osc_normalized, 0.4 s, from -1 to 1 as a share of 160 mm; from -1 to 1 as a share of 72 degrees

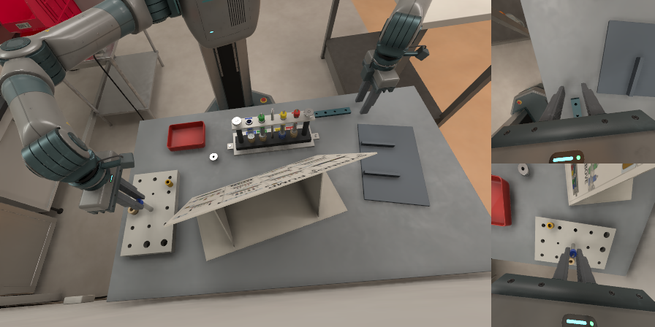R 700 -434 103, 0 0 -100, 97 -25 0, 16. L 591 329 27, 0 0 -100, 97 -25 0, 42. Camera 992 -161 659, -47 6 -88, 32 94 -10

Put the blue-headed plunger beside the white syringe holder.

[0.000, 0.000, -0.005, 0.000, 0.000, 0.000, 1.00, 0.000, 0.000, 0.000, 0.000, 0.000, 0.000, 0.34]
